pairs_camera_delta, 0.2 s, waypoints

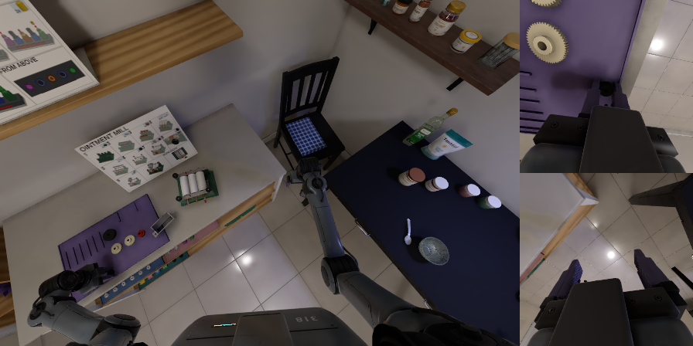R 189 51 863, 0 36 93, 100 -6 2, 94. L -681 455 783, 0 36 93, 56 77 -30, 24. Base. Camera 920, 0 -36 -93

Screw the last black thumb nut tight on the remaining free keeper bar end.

L: position x=+1 y=-7 z=-15 rotation rx=-0.1 ry=+0.0 rz=+0.1 grip=-24 | base forward=+0 left=+0 turn_left=+0.0
